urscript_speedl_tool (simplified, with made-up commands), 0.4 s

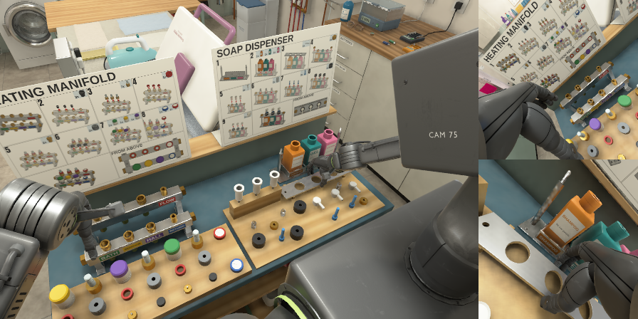R 271 765 705, 0 100 0, -45 0 89, 48, tips 13 10 105, 20 69 105, 5 71 105, -9 34 55, -18 33 50. L -260 462 299, 0 100 0, 45 0 -89, 81, tips 13 10 103, 18 -89 104, 3 -90 105, -11 -90 102, -24 -88 86. Base. Camera 794, 1 69 72, 100 -1 0

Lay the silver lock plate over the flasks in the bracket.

right: speedl(in_tool([0.002, 0.000, -0.028, 0.00, 0.00, 0.00]), a=5)
right: rq_move(163)
right: set_thumb([0.005, 0.065, -0.026])
right: set_index([-0.003, -0.040, -0.011])
right: set_middle([-0.002, -0.037, -0.012])
right: set_ring([0.000, 0.000, -0.010])
right: set_little([0.003, 0.000, -0.008])
left: speedl(in_tool([0.000, 0.000, 0.000, 0.00, 0.00, 0.00]), a=5)
left: rq_move(0)
left: set_thumb([0.000, 0.000, 0.000])
left: set_index([0.000, 0.000, 0.000])
left: set_middle([0.000, 0.000, 0.000])
left: set_ring([0.000, 0.000, 0.000])
left: set_little([0.000, 0.000, 0.000])
set_base([0.000, 0.000, 0.000])
